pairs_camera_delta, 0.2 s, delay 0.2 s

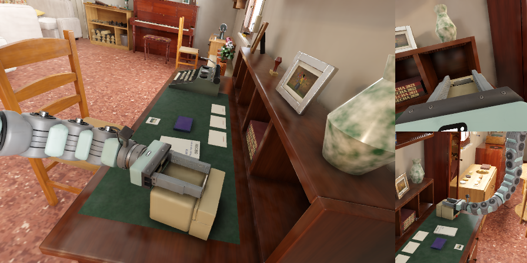R 7 106 421, 95 28 -16, -28 50 -82, 62. Camera 435, 15 -82 -55

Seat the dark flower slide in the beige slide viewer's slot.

position x=-16 y=-33 z=-13 rotation rx=+2.8 ry=-5.3 rz=+8.0
